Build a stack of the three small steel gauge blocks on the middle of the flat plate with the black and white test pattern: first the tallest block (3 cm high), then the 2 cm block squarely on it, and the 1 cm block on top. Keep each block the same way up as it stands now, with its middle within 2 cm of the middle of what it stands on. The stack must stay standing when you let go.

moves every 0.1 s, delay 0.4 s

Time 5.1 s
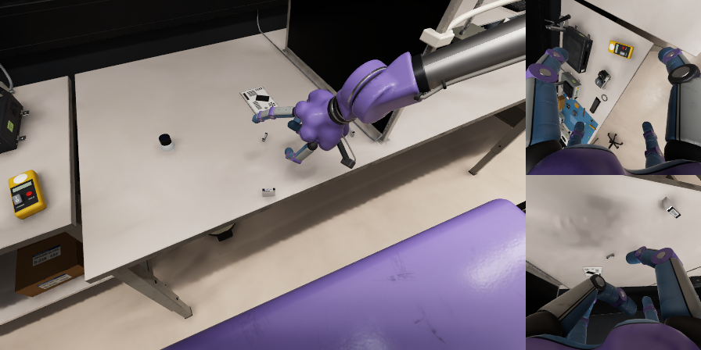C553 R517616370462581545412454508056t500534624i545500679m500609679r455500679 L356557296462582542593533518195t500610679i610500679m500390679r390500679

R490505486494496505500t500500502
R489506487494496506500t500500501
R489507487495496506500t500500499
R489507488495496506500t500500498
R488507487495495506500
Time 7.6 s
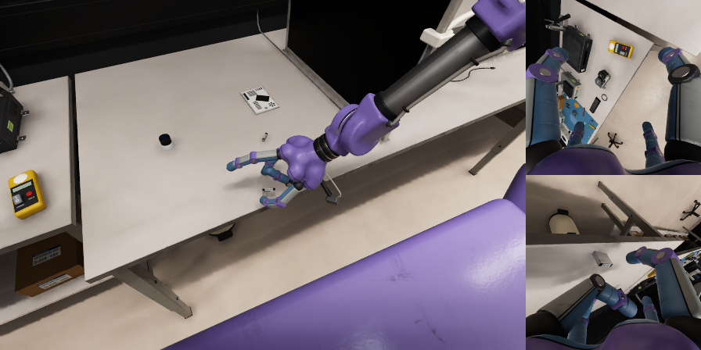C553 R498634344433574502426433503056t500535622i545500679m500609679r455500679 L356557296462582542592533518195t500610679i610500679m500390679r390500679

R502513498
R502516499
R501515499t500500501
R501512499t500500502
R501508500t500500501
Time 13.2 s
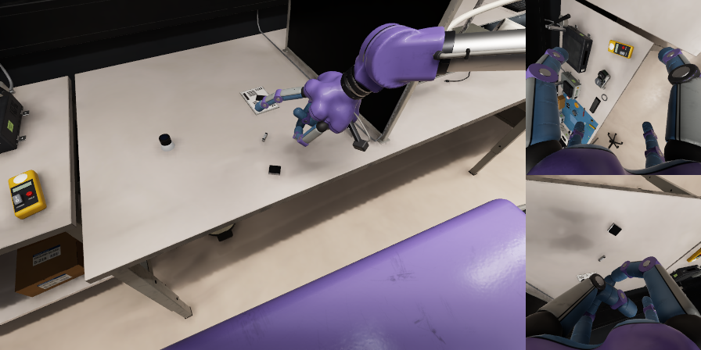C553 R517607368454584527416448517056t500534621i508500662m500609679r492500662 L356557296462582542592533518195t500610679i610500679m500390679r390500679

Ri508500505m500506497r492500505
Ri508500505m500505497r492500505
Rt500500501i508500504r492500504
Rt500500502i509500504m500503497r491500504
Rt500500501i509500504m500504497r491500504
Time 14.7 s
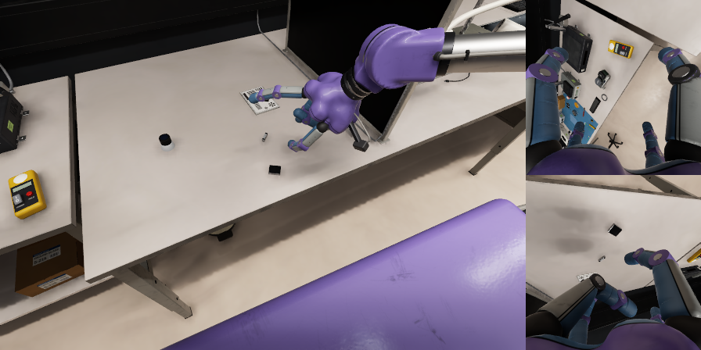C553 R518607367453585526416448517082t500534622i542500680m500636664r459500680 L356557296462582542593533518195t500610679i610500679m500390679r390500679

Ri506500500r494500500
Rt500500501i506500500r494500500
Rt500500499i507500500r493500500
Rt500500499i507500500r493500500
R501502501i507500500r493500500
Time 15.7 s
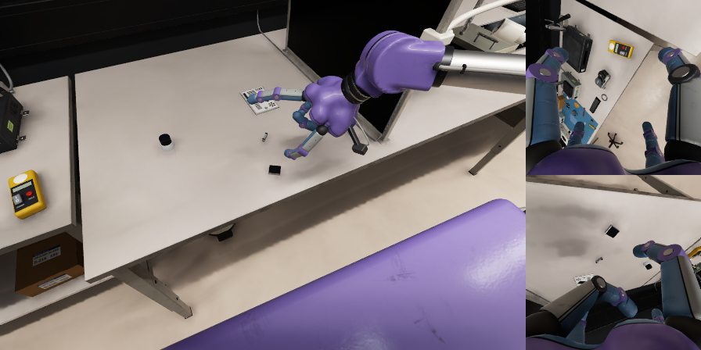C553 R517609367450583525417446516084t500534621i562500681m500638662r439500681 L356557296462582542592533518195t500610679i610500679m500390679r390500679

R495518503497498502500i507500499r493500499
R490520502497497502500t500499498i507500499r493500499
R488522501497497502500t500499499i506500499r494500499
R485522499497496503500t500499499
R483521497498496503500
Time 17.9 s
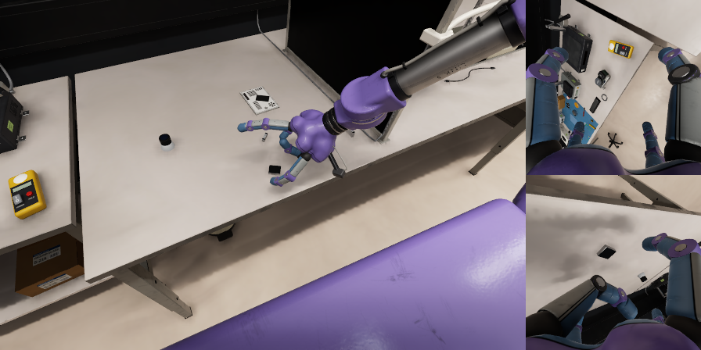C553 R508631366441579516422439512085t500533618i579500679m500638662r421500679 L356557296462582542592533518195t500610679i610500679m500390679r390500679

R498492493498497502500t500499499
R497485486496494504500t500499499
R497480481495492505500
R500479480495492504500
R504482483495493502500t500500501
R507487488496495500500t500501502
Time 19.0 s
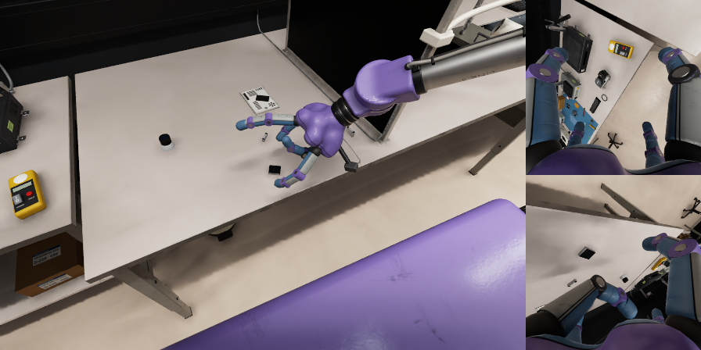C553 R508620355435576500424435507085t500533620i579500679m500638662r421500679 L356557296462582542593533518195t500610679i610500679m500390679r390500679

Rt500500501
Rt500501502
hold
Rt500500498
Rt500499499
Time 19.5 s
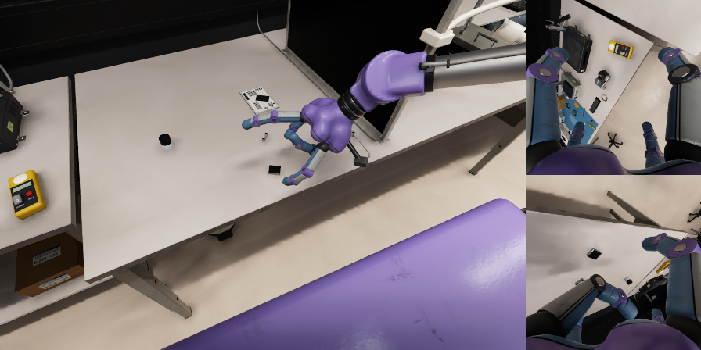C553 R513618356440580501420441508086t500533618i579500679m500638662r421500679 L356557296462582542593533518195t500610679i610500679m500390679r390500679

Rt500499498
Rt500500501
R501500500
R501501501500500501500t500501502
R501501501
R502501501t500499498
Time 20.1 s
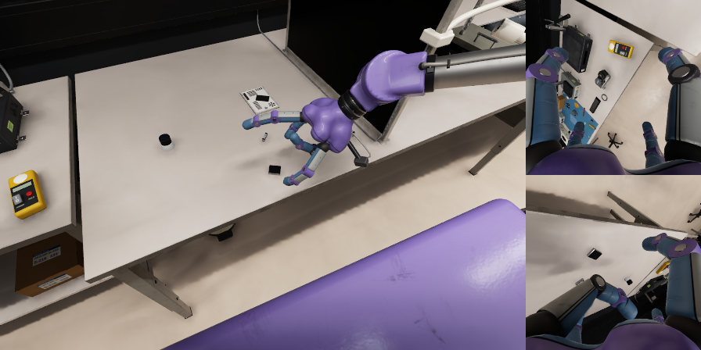C553 R513618356441580501420441508086t500533618i579500679m500638662r421500679 L356557296462582542592533518195t500610679i610500679m500390679r390500679

R502501501500500501500t500499499
R502502501t500499498
R502502501500499501500t500501500
R502502501t500501501
R502503501t500501502
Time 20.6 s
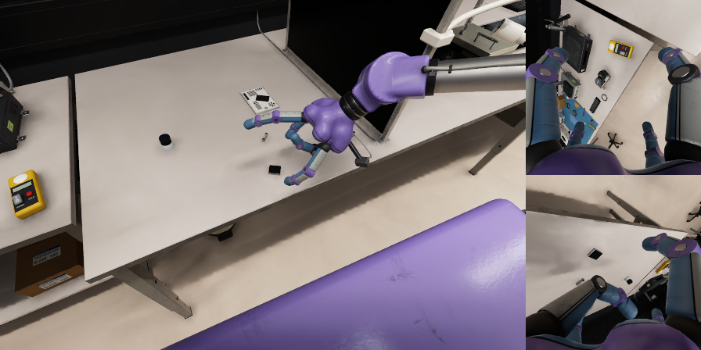C553 R513618356440580501421440508085t500534619i579500679m500638662r421500679 L356557296462582542593533518195t500610679i610500679m500390679r390500679

R502504502501500501500t500500501
R502505502t500499499
R502505503t500499499
R501505503t500499498
R500506503t500501500
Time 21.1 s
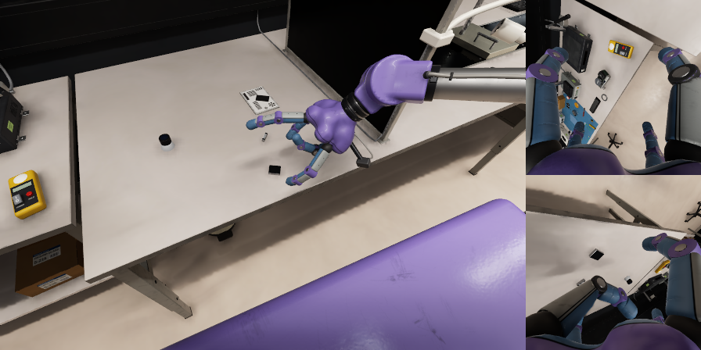C553 R514620357439579500421439507085t500534619i579500679m500638662r421500679 L356557296462582542592533518195t500610679i610500679m500390679r390500679

R499507503501500500500t500501501
R498507504t500501502
R497507505t500500501
R497507505501501501500t500499499
R496507505t500499499
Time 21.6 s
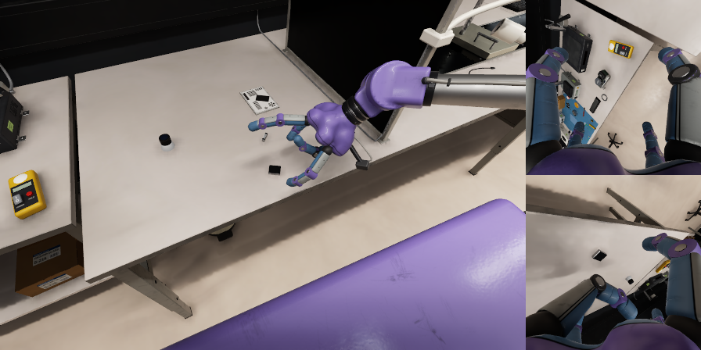C553 R515623358438578501422438507085t500534618i579500679m500638662r421500679 L356557296462582542592533518195t500610679i610500679m500390679r390500679

R495507504
R495508505501501500500
R494508504501502500500t500500501
R494507504t500501502
R493506504501501499500t500501501
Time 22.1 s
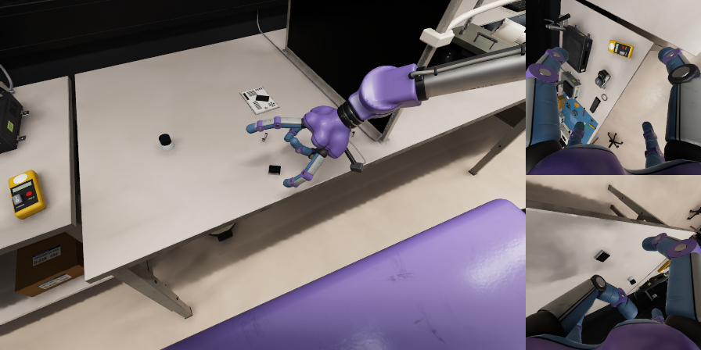C553 R513626360437578503423437506085t500533618i579500679m500638662r421500679 L356557296462582542592534518195t500610679i610500679m500390679r390500679

R492506504501501499500t500500498
R492506504500502500500t500499499
R491505504t500499498
R489506505499501500500t500499500
R486508506t500500501
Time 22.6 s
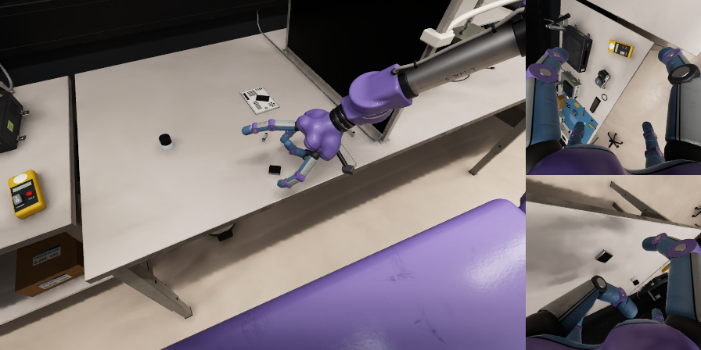C553 R510630363438578505422438507085t500534620i579500679m500638662r421500679 L356557296462582542592534518195t500610679i610500679m500390679r390500679

R483509507499502499500t500501502
R481511508t500501501
R482509507497499500500t500500498
R484508508495497500500t500499498
R482508508
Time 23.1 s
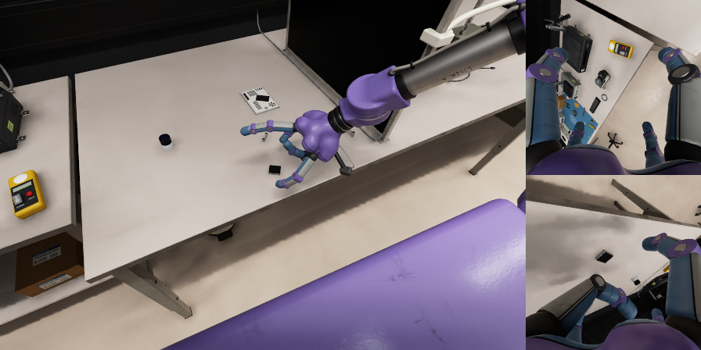C553 R510630363438578507422438507086t500533618i579500679m500638662r421500679 L356557296462582542592533518195t500610679i610500679m500390679r390500679

R480508508
R481509509t500501501
Rt500501502
R480509509
Rt500499498
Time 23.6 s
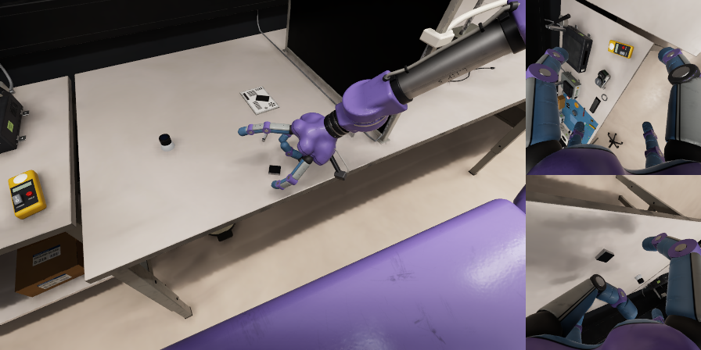C553 R508632364439578513422438509086t500533617i579500679m500638662r421500679 L356557296462582542592533518195t500610679i610500679m500390679r390500679

Rt500499499
Rt500500499
R481508508
R486504504496496500500t500501501
R492498499498494500500t500500502
R498493494499492500500
R503486490498489499500t500499498
R506480488496487499500t500499498
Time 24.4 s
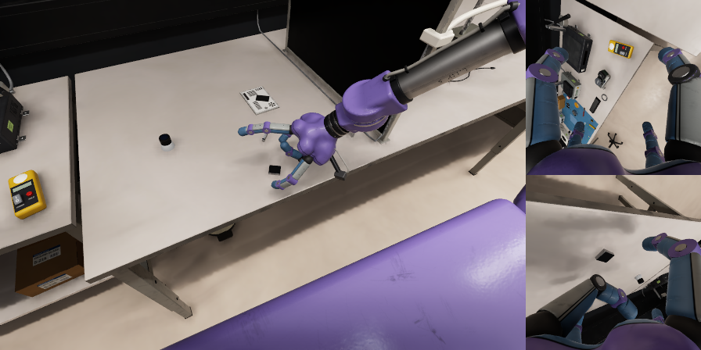C553 R508632364439578513422438509085t500534618i579500679m500638662r421500679 L356557296462582542592533518195t500610679i610500679m500390679r390500679

R511476487496487497500
R516475488496487495500
R522476493497489492500t500501501
R527477497499491490500t500501502
R532479503501493488500
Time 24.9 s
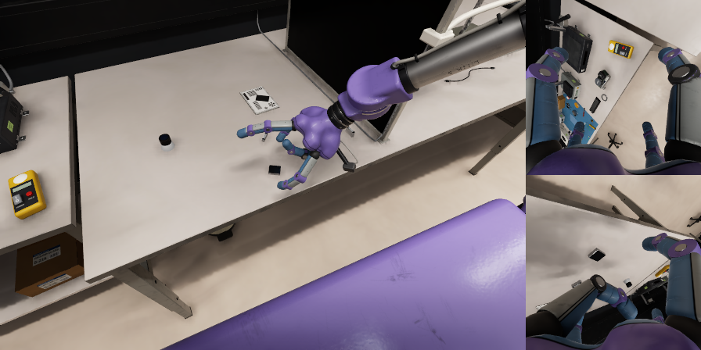C553 R509625359439579501421439498086t500533617i579500679m500638662r421500679 L356557296462582542593533518195t500610679i610500679m500390679r390500679

R537480508502495486500t500499498
R540480514503499484500t500499498
R542480519505502483500
R540482521507504485500
R533485521507506489500t500501501
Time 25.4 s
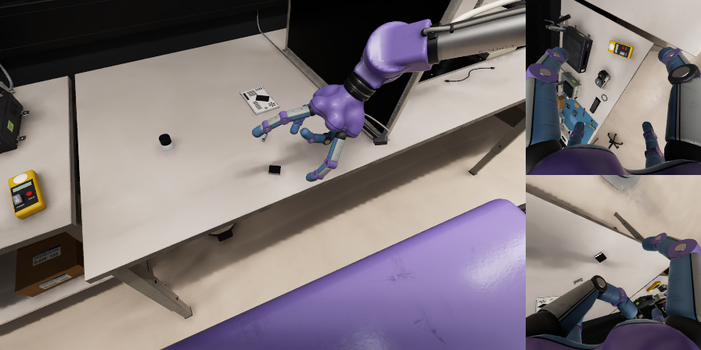C553 R523613357454588491413453485085t500534619i580500679m500638662r421500679 L356556296462582542593533518195t500610679i610500679m500390679r390500679

R513497510502505498500t500501502
R489510496496503507500
R473517487493501514500t500499498
R468516485493500517500t500499498
R468513485493501518500
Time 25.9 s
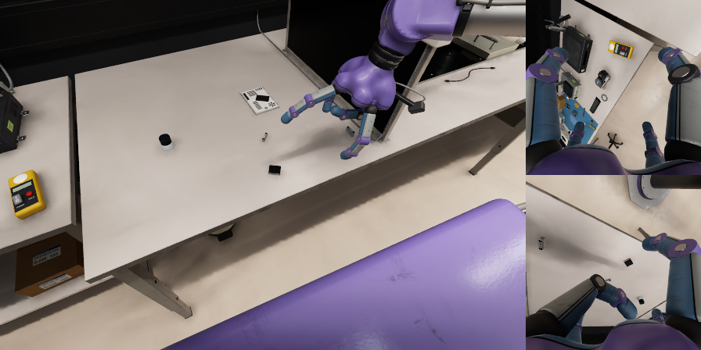C553 R541605366474597501404475486086t500533617i580500679m500638662r421500679 L356557296462582542593533518195t500610679i610500679m500390679r390500679

R468511487493502518500t500500501
R468509487493502518500t500501502
R469507487493502518500t500501502
R471504489493502517500
R474502491494503516500t500499498
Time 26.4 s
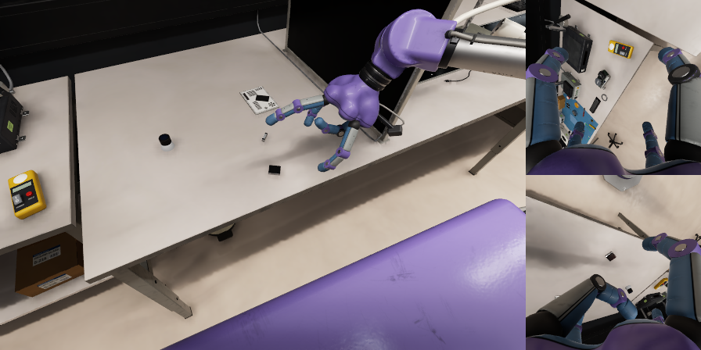C553 R527611360450586492414450494086t500533617i580500679m500638662r421500679 L356557296462582542592533518195t500610679i610500679m500390679r390500679

R479504492496503512500t500499498
R483509493498502507500
R486514498500501502500t500500501
R490520504503502497500
R492522509505504493500t500501502
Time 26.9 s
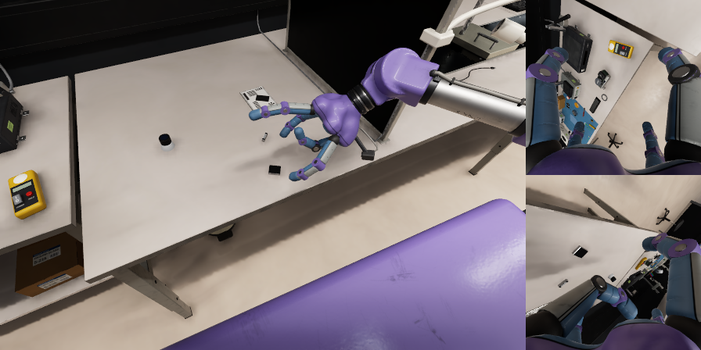C553 R512614354427566485432426504086t500533618i580500679m500638662r421500679 L356557296462582542592533518195t500610679i610500679m500390679r390500679

R492523515506506490500
R492521521507509489500t500500498
R493519522506510489500t500499498
R495516518505509491500
R497516513504507493500t500500501
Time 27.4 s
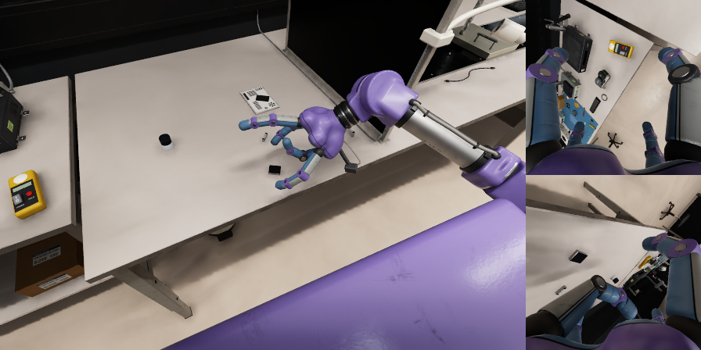C553 R506623355427568491431427505085t500533619i580500679m500638662r421500679 L356557296462582542592533518195t500610679i610500679m500390679r390500679

R499514508503505495500
R500508503t500501502
R500503501
Rt500500498
Rt500499498
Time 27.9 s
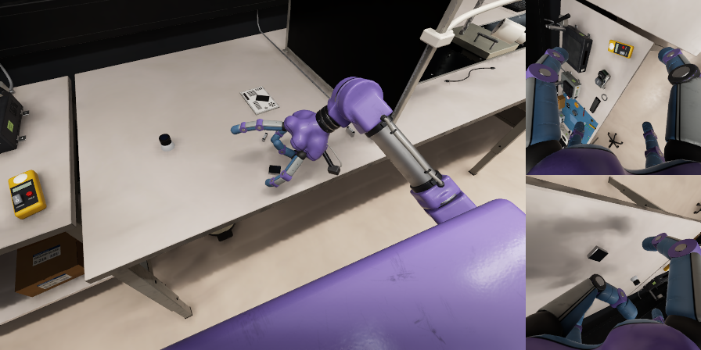C553 R503632365438578507423437510086t500533618i580500679m500638662r421500679 L356557296462582542592533518195t500610679i610500679m500390679r390500679

hold
Rt500500501
Rt500501502
Rt500501502
Ri495500500r505500500
Rt500499498i491500500r509500500
Rt500499499i496500502r504500502
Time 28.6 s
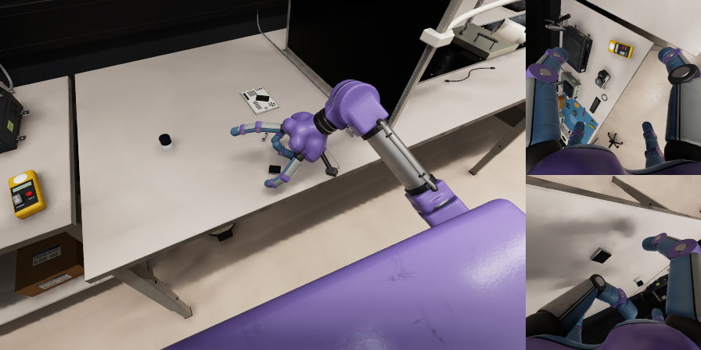C553 R503634366439579508422439510086t500533617i580500679m500638662r421500679 L356557296462582542592533518195t500610679i610500679m500390679r390500679

Rt500499499i496500502r504500502
Ri490500499r509500499
Rt500501501i490500499r510500499
Rt500501502i490500499r510500499
Ri491500499r509500499
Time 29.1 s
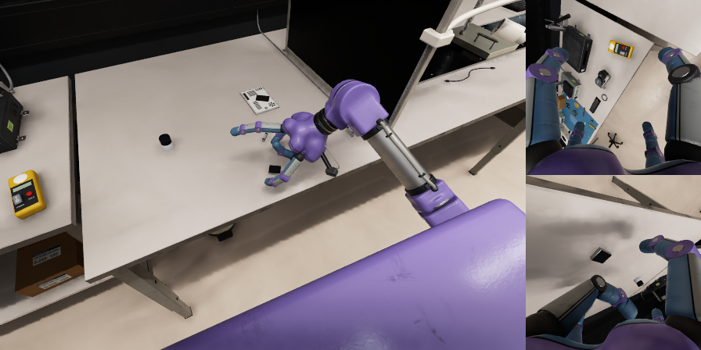C553 R503634366439579508422439510086t500533618i573500679m500638662r427500679 L356557296462582542592533518195t500610679i610500679m500390679r390500679

Rt500499499i491500499r509500499
Rt500499499i491500499r509500499
Rt500500498i491500498r509500498
Rt500501500i491500498r509500498
Rt500501501i491500498r509500498
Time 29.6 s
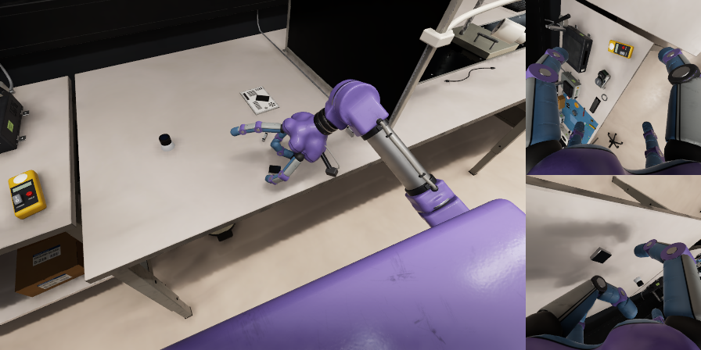C553 R503634366439579508422439510085t500534620i561500679m500638662r439500679 L356557296462582542592533518195t500610679i610500679m500390679r390500679

Rt500500502i491500497r509500497
R500503500t500500503i491500497r509500497
R500512500i491500497r509500497
R501519500i491500497r509500497
R501520500i492500497r508500497
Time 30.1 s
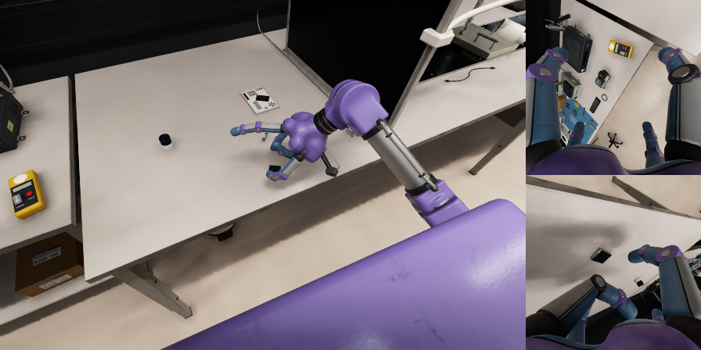C553 R503634366439579508422439510085t500534618i548500676m500638662r452500676 L356557296462582542592533518195t500610679i610500679m500390679r390500679

R500517500500501500500i492500496r508500496
R500514500t500501501i492500496r508500496
R500510500t500501502i492500496r508500496
R500507500500500500500i492500496r508500496
R500504500t500500499i492500495r508500495
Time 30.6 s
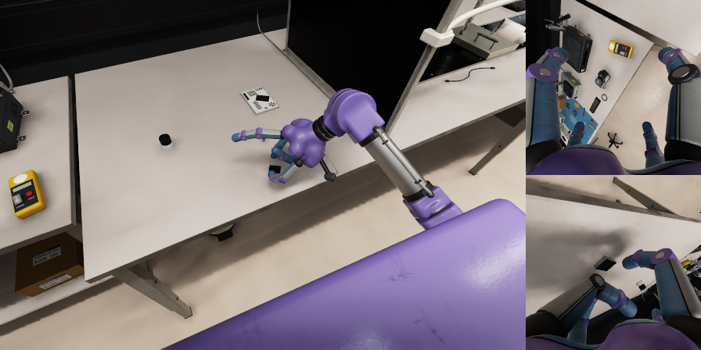C553 R503640366439579508422439510085t500534621i534500672m500638662r466500672 L356557296462582542592533518195t500610679i610500679m500390679r390500679

Ri492500495r508500495
Ri493500495r507501495
Ri493500495r507501495
Rt500500501i493499495r507500495
Rt500500502
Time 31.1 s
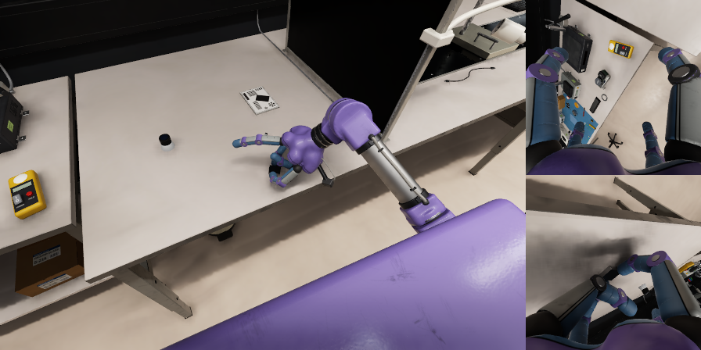C553 R503645366439579508422438511084t500535623i523500666m500638662r477500666 L356557296462582542592533518195t500610679i610500679m500390679r390500679

hold
Rt500500499
hold
hold
R497501502
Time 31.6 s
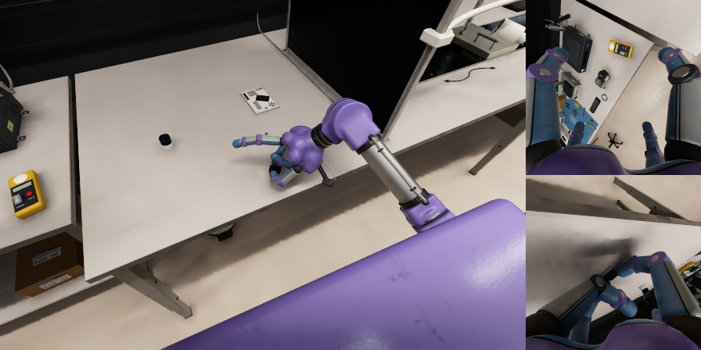C553 R503645366439579508422439511084t500535622i521501664m500638662r479501664 L356557296462582542592533518195t500610679i610500679m500390679r390500679

R493501506
R487500511
R482500515
R479501518500498500500
R477501521500496500500
R477500523500494500500
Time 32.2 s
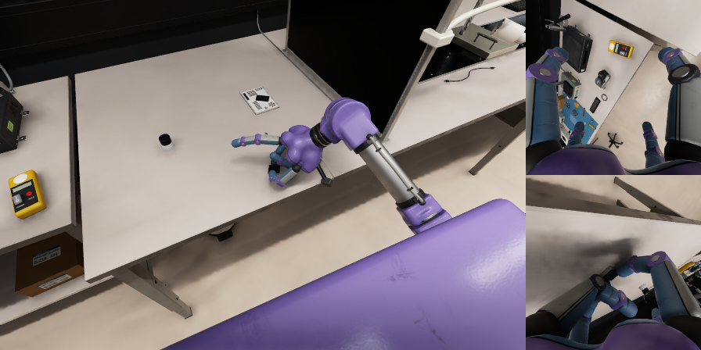C553 R502645367439579508422438511084t500535622i521500664m500638662r479501664 L356557296462582542592533518195t500610679i610500679m500390679r390500679

R477500524500492500500
R478500524501490500500
R479500525501490500500
R480500526500490499500
R481501526500491499500
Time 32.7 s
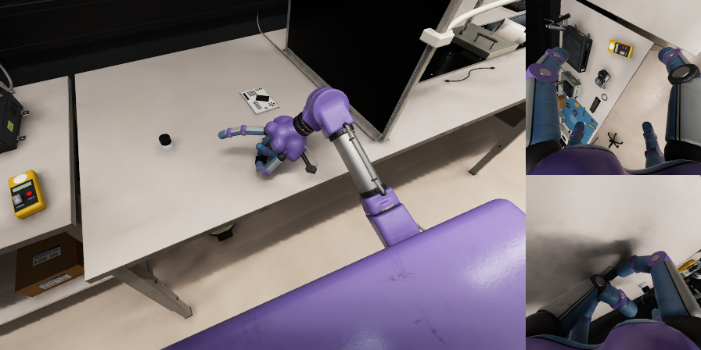C553 R491645376438579504422438507084t500535622i521500664m500638662r479500663 L356557296462582542592534518195t500610679i610500679m500390679r390500679

R482501527501492500500
R483500527501493500500
R484500527501494500500
R484501526501496500500
R487501524
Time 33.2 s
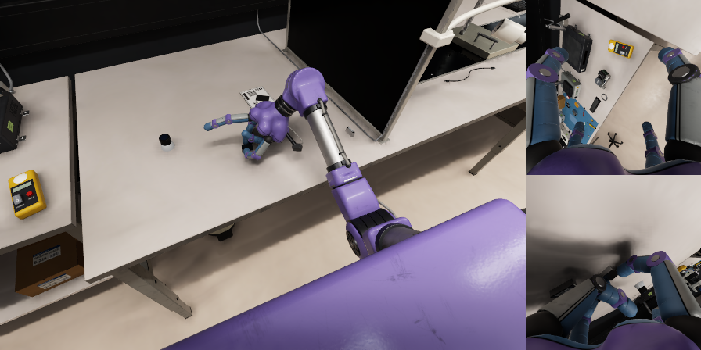C553 R480645389439579492422438492084t500535622i522500664m500638662r479500663 L356557295462582542592534518195t500610679i610500679m500390679r390500679

R490500521
R492500517
R494500512
R496501508
hold
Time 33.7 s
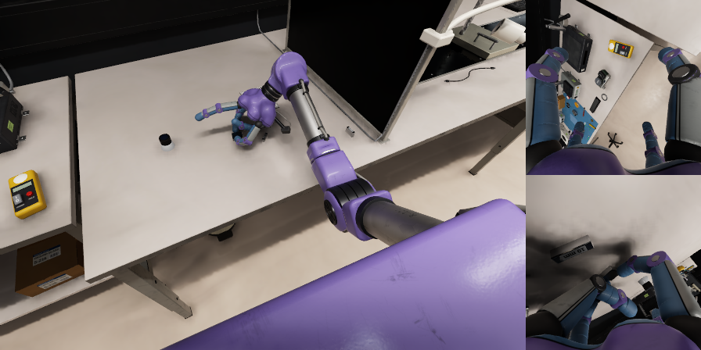C553 R472645403439578486423438484084t500535622i522501664m500638662r479501663 L356557296462582542592534518195t500610679i610500679m500390679r390500679

hold
hold
hold
Rr504500498
hold
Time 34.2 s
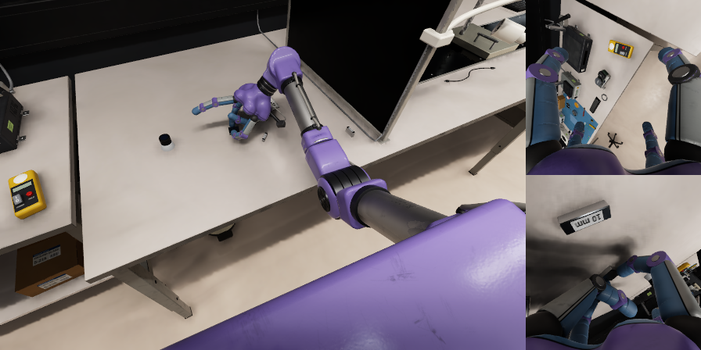C553 R469645408439579487423438484084t500535622i522500664m500638662r479500663 L356557296462582542592533518195t500610679i610500679m500390679r390500679

hold
Rt500500501i501500500r499500500
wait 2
Ri502499501r498499501
Rt500499499
Ri502499501r498499501
Ri502499502r498499502
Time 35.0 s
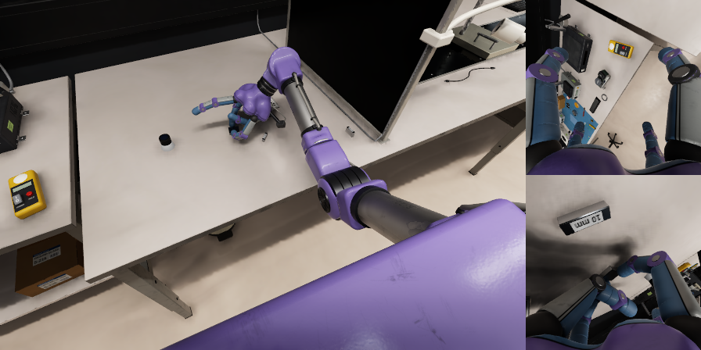C553 R470645408439579487423438484084t500535623i522501663m500638662r478501663 L356557296462582542592533518195t500610679i610500679m500390679r390500679

Rt500501500i502500501r498500501
Rt500501499i502500501r498500501
Rt500501499i502500501r498500501
Rt500500501i502500501r498500501
Rt500499500i502500501r498500501
Rt500499500
R500494500i508501504r492501504
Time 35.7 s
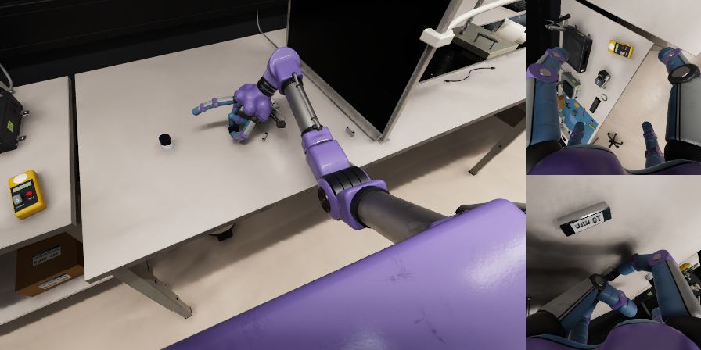C553 R470645408439579487423438484084t500535622i525500665m500638662r475500665 L356557296462582542592533518195t500610679i610500679m500390679r390500679

R500485500
R500479500499503498500t500500502i508500504r492500504
R500481500497509496500i508500503r492500503
R499487500497511496500i508500503r492500503
Rt500500499i509500503r491500503
Ri509500503r491500503
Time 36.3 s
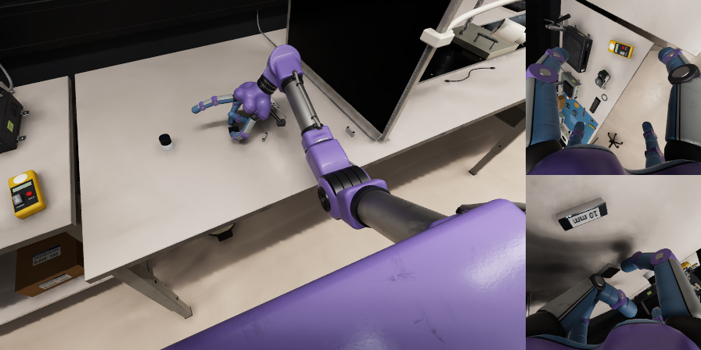C553 R470644408439579487423438484085t500534621i531500668m500638662r469500668 L356557296462582542592533518195t500610679i610500679m500390679r390500679

R500500500500500500500i509500503r491500503
R500499500499503499500i509500502r491500502
R500498500498508497500t500500501i509500502r491500502
R500498500497513495500t500500502i509500502r491500502
R500498500497516494500t500500501i509500502r491500502
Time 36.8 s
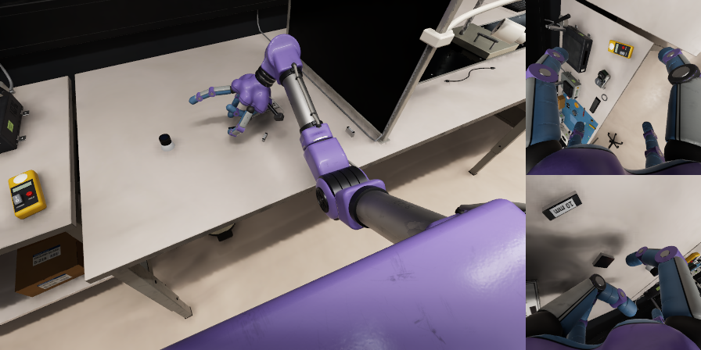C553 R470637409442581492419442495084t500534622i543500673m500638662r457500673 L356557296462582542592533518195t500610679i610500679m500390679r390500679

R500498500496517494500t500500498i509500501r491500501
R500498501496518494500t500500498i509500501r491500501
R500498500496518493500i509500501r491500501
R500498500496518493500t500499499i509500501r491500501
R500498500495518493500i509500500r491500500
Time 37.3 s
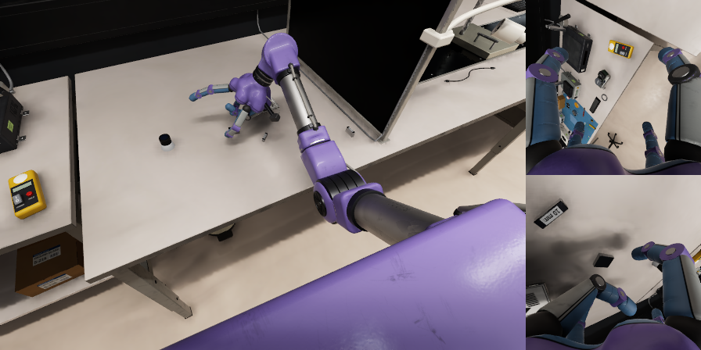C553 R470636409445584497416446508085t500534623i557500677m500638662r443500677 L356557296462582542592533518195t500610679i610500679m500390679r390500679

R500498500495518493500t500499498i510500500r490500500
R499498500496518493500t500500498
R499499500496518493500t500501499i505500500r495500500
R499499501496518493500t500501501
R499499501496518493500
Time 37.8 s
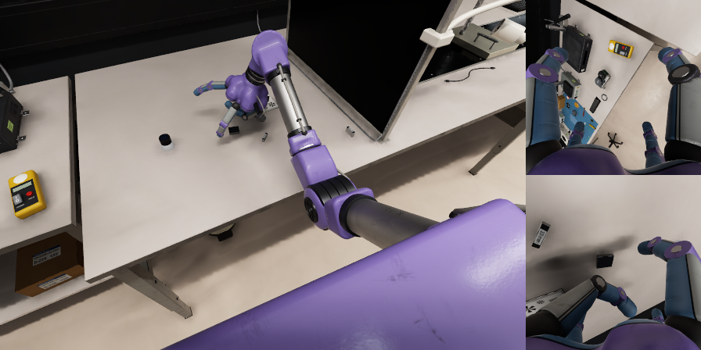C553 R470636409456590507419457540085t500534621i570500679m500638662r430500679 L356557296462582542592533518195t500610679i610500679m500390679r390500679

R499499500496518493500t500499499
R499499500496518493500t500499499
R499500501496518493500
R499500501496518493500t500500499
R499500500496518493500t500501500
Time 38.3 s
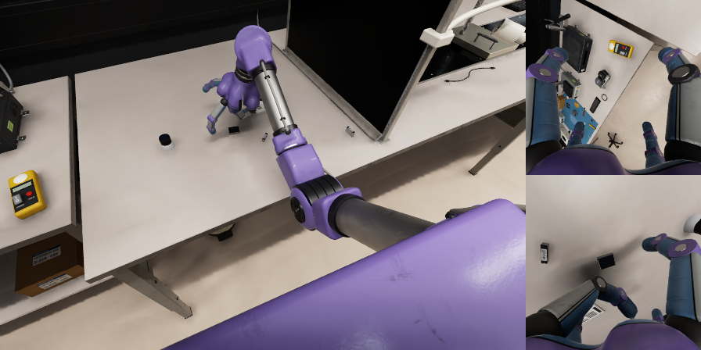C553 R471635410472595512435472571085t500534620i579500678m500638662r421500678 L356557296462582542592533518195t500610679i610500679m500390679r390500679

R499499500496517494500t500501501
R500500500496515494500t500500501
R500500500497513495500t500499499
R499501500498510496500t500499499
R499500500499507497500t500499498
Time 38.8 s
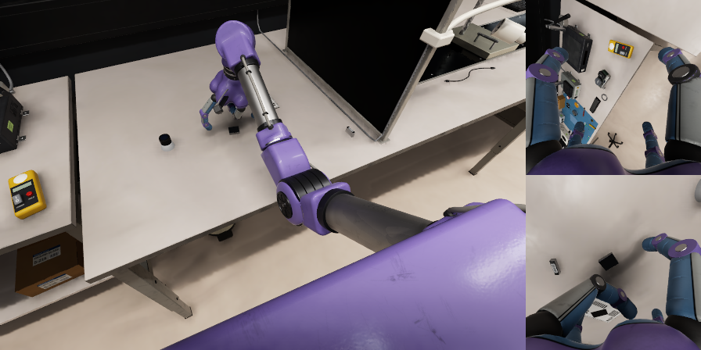C553 R471635410488599511460485590085t500534619i579500678m500638662r421500678 L356557296462582542592533518195t500610679i610500679m500390679r390500679

R500500500499504498500t500500499
Rt500501501
Rt500501502
hold
Rt500499499
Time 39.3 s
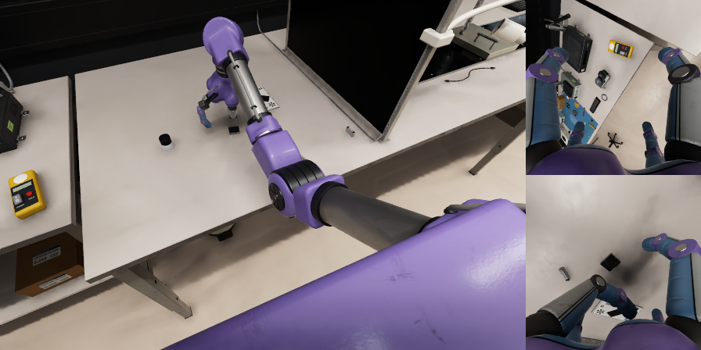C553 R471635410498600507479492598086t500533618i579500678m500638662r421500678 L356557296462582542592533518195t500610679i610500679m500390679r390500679

Rt500499499
Rt500499498
Rt500501500i490500500r510500500
Rt500501501i496500502r504500502
Rt500501503i496500502r504500502
Rt500500501i491500499r509500499
Rt500499499i490500499r510500499
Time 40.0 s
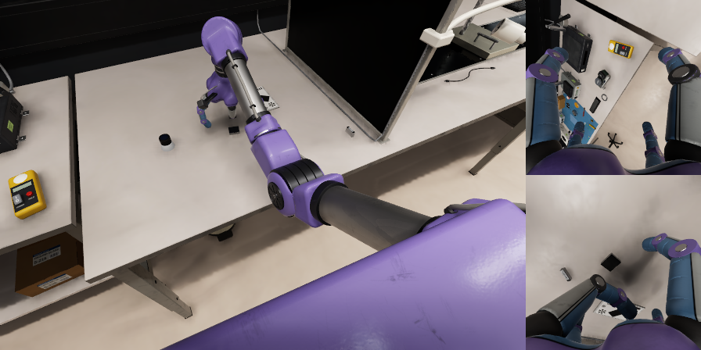C553 R471635410499600507481493598086t500533617i579500678m500638662r421500678 L356557296462582542592533518195t500610679i610500679m500390679r390500679

Rt500499499i490500499r510500499
Rt500499499i491500499r509500499
Ri491500499r509500499
Rt500501501i491500499r509500499
Rt500501502i491500498r509500498
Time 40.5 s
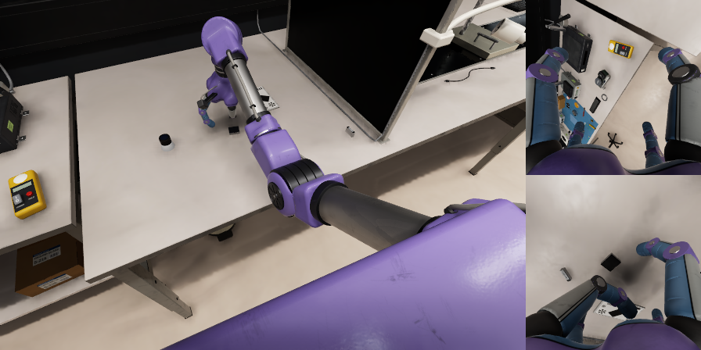C553 R471635410499600507481493598085t500534619i566500679m500638662r434500679 L356557296462582542592533518195t500610679i610500679m500390679r390500679

Rt500501501i491500498r509500498
Rt500499499i491500498r509500498
Rt500499499i491500497r509500497
Rt500499498i491500497r509500497
R500508501t500500499i491500497r509500497
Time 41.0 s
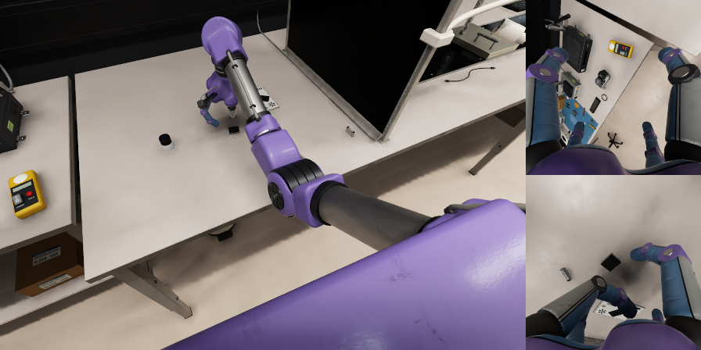C553 R471635410499600507481493598085t500534620i553500677m500638662r448500677 L356557296462582542592533518195t500610679i610500679m500390679r390500679

R500519501i491500497r509500497
R501524500t500500501i492500497r508500497
R500521500500499501500t500500501i492500496r508500496
R500514500t500501502i492500496r508500496
R500509500t500501502i492500496r508500496
